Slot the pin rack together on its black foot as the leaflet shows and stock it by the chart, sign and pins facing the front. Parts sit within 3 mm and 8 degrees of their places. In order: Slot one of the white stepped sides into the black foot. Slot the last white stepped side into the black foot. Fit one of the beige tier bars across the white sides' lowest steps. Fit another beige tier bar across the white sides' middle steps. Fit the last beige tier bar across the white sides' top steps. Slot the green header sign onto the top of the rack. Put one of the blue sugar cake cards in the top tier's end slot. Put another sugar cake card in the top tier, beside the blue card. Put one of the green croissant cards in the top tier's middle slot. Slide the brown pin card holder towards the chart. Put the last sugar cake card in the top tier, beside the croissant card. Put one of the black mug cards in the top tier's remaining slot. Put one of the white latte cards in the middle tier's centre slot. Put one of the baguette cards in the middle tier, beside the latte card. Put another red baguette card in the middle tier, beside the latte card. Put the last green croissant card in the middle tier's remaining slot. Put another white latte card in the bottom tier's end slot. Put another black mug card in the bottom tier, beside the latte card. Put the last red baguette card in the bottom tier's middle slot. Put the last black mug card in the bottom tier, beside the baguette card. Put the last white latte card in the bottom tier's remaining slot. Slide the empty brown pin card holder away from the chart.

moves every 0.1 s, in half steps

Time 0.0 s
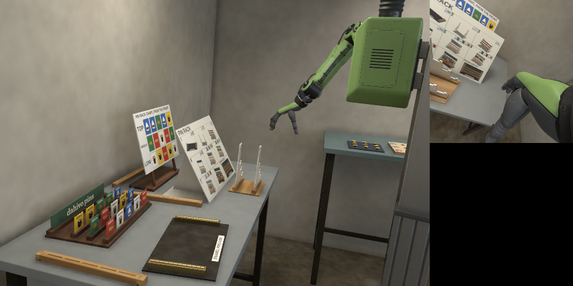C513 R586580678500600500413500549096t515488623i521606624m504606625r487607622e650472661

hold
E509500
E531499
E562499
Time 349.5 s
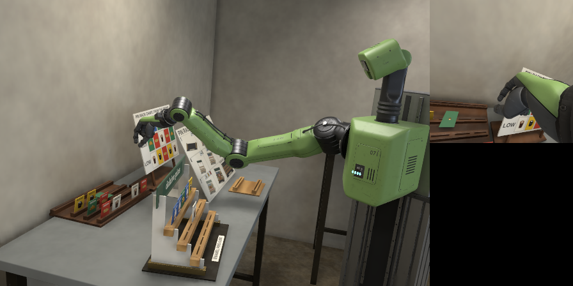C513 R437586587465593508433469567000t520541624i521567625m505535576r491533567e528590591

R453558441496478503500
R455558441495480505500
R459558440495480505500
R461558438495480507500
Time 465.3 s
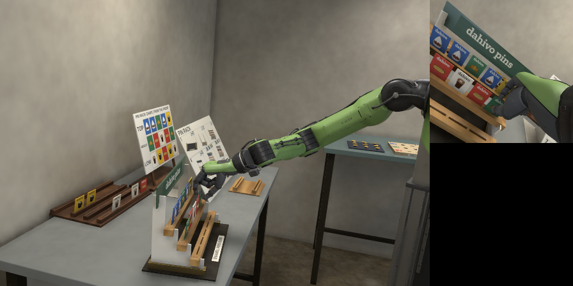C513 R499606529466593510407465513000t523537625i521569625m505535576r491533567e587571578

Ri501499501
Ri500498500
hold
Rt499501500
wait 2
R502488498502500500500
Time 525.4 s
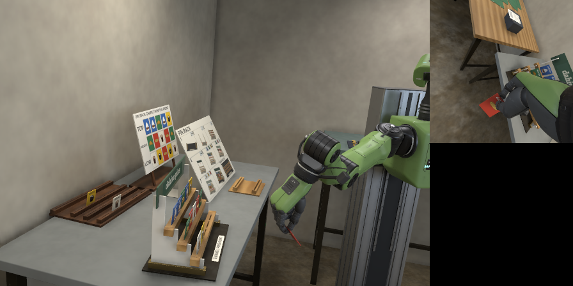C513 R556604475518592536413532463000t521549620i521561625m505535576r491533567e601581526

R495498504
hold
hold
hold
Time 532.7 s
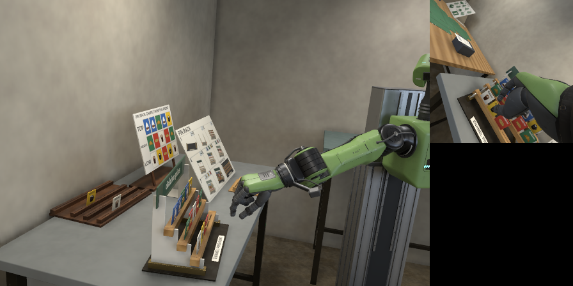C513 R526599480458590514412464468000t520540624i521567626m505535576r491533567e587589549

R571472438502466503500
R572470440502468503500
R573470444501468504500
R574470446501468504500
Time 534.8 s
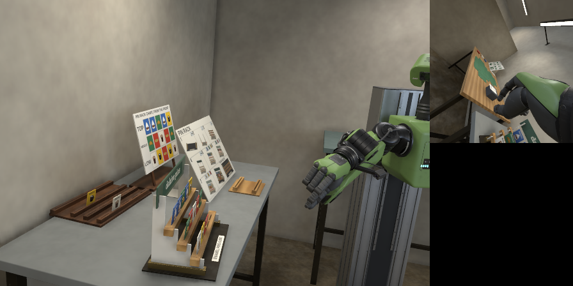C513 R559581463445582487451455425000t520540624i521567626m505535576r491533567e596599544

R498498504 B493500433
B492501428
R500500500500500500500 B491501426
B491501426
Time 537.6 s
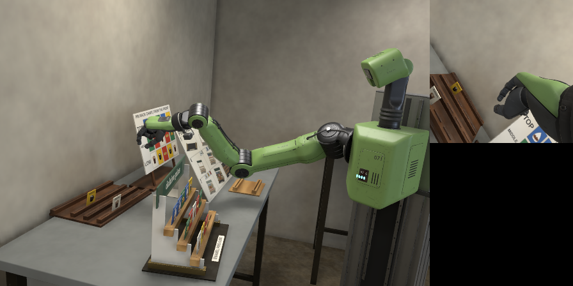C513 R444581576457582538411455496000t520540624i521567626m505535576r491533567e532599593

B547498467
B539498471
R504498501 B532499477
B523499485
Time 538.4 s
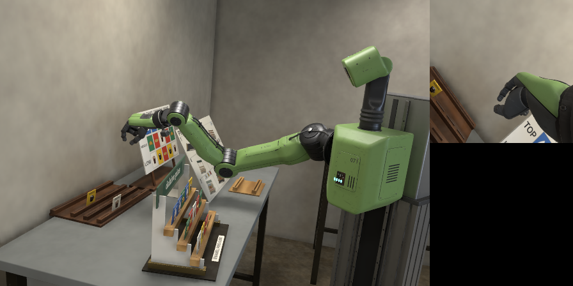C513 R431580584462582542411455506000t520540624i521567626m505535576r491533567e520599591

hold
hold
hold
hold
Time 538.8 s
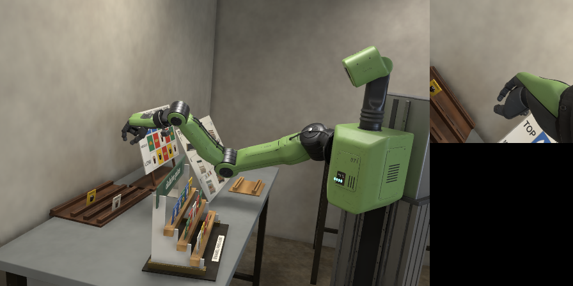C513 R431580584462582542411455506000t520540624i521567626m505535576r491533567e520599592

hold
hold
R498502499498500500500
R487516489490500501500
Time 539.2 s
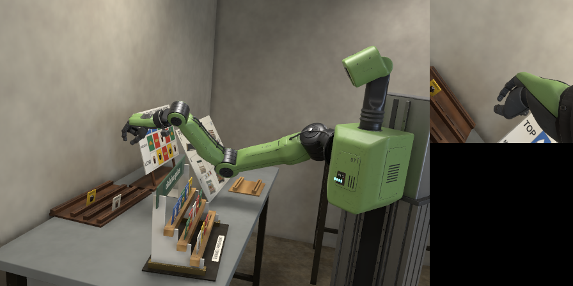C513 R431581584462583541411455507000t520540624i521567626m505535576r491533567e520599592

R472534478482502503500
R459550469474502503500
R453558462468504504500
R452560457466504505500
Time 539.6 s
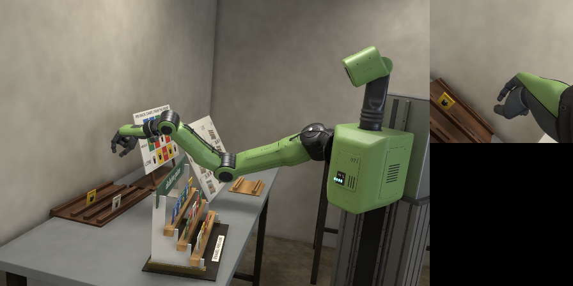C513 R422592576461589524412456518000t520540624i521567626m505535576r491533567e519602586

R454560456467504506500
R456562456467504506500
R456562456468504504500
R458560455468504504500
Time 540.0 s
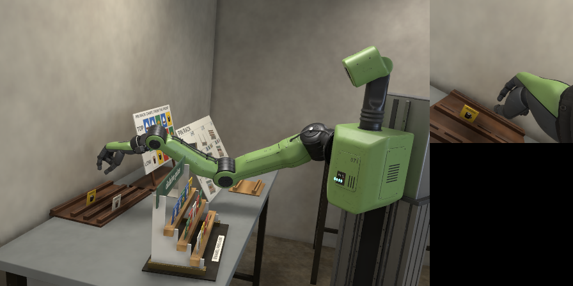C513 R412606566458591502414460531000t520540624i521567626m505535576r491533567e518604578

R461558454468504506500
R469552458470504505500
R477542467476504504500
R489522480486502503500
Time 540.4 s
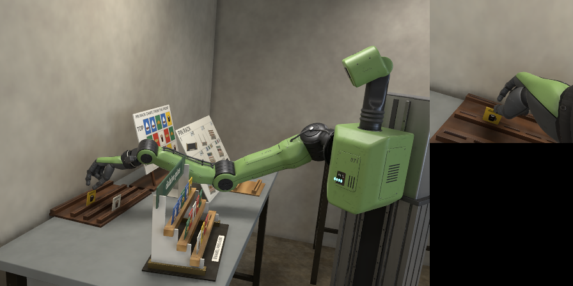C513 R405616557456588486416465541000t520540624i521567626m505535576r491533567e517605571

R497506495
R500500500
hold
hold
R502506500
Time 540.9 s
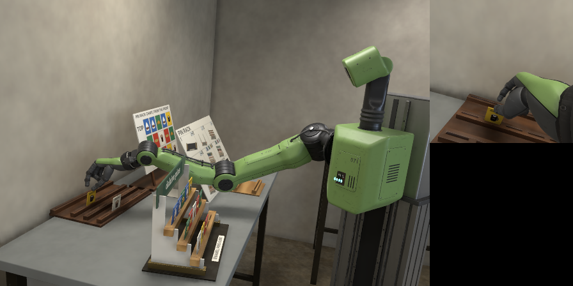C513 R405617557455588485416464542000t520540624i521567626m505535576r491533567e517605570

R502512500
R500514500
R500514500
R502514500
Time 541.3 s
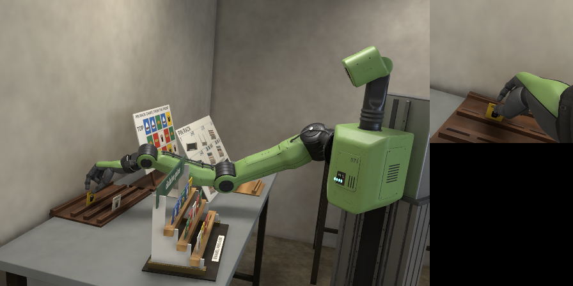C513 R405620557455588485416464542000t520540624i521567626m505535576r491533567e517606571

R502516500500500500500
R500516500
R498516499
R498510499500500500500
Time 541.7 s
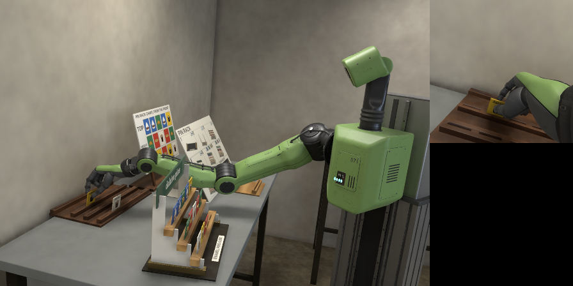C513 R405623557455588485416465541000t520540624i521567626m505535576r491533567e518607571

hold
hold
Rt501508497i500494500
Ri500492500
hold
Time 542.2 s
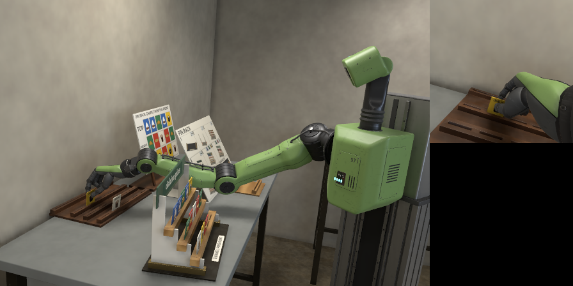C513 R405623557455588485416465541000t521546622i521562626m505535576r491533567e518607571

hold
Rt500503499i500497499
Rt500505499i499496498
Rt500506498i499495498
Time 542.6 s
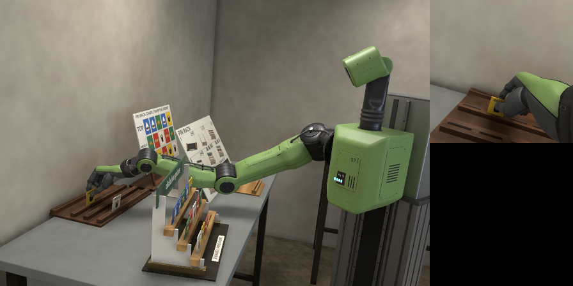C513 R405623557455588485416465541000t521547622i521560626m505535576r491533567e518607571

Rt500507497i499494497
Ri500493497
Rt501506496i500492497
hold
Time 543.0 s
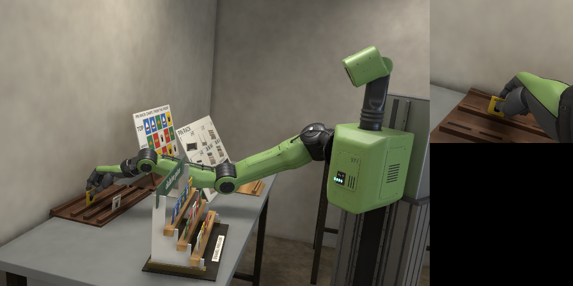C513 R405623557455588485416465541000t520549621i521561625m505535576r491533567e518607571

hold
R500492500
R500482500
R500472500
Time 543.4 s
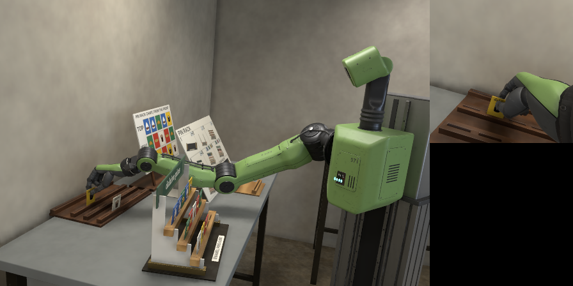C513 R405621557455588485416464541000t521548620i521560625m505535576r491533567e518607571

R506468500502502500500
R528464503501506498500
R549460506501510496500
R564456507501512496500
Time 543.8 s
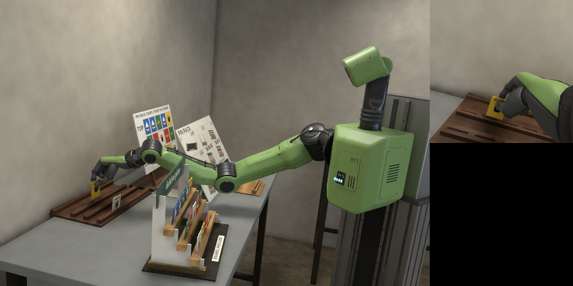C513 R411614558456589487417465544000t521548620i521560625m505535576r491533567e519608574

R572454506499512496500
R578454505499514496500
R582452506500514498500
R586450505500514498500
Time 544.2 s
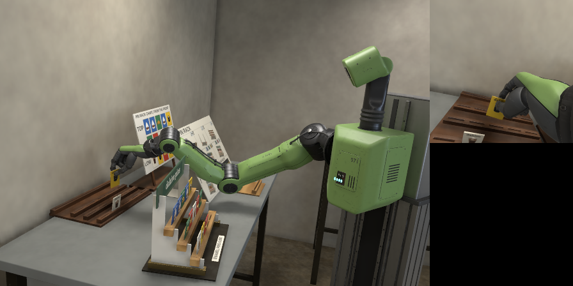C513 R427604560456589491422467552000t521548620i521560625m505535576r491533567e522611581

R588448504498514500500
R590448504499514502500
R588452504497512503500
R578458505497512503500
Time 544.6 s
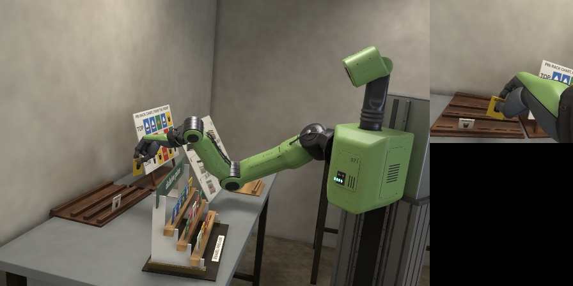C513 R446592561453588493428466561000t521548620i521560625m505535576r491533567e524610588

R563468505497508503500
R535482501
R513494501500502500500
hold
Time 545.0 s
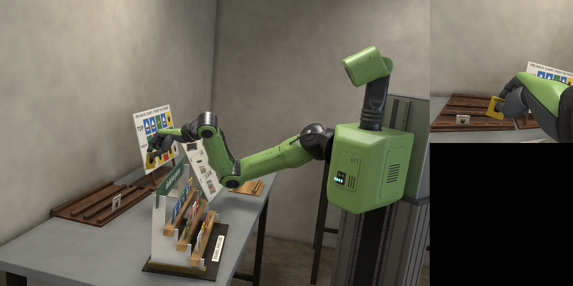C513 R455588562451587494431465564000t521548620i521560625m505535576r491533567e525609590

hold
B500500500
B494500503
B483500509
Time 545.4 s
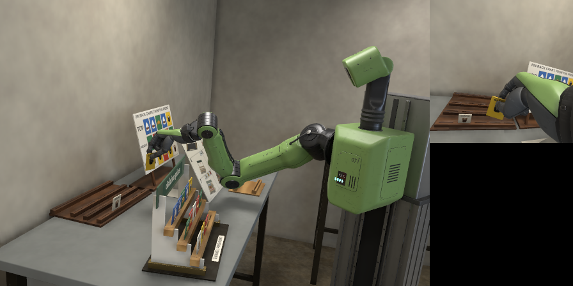C513 R455589559452587494430466562000t521548620i521560625m505535576r491533567e525609590

B471500511
B461500509
B452500513
B444500518
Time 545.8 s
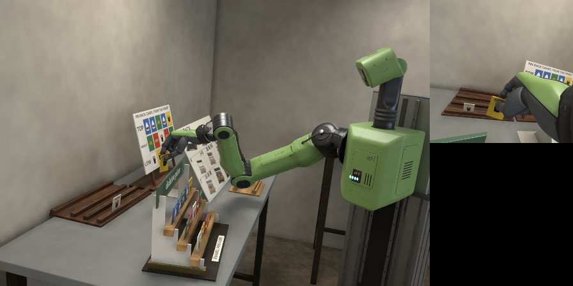C513 R469588558452587490426466558000t521548620i521560625m505535576r491533567e534609592

B439500523
R504498499 B436500526
R502500498 B436501528
B438501528
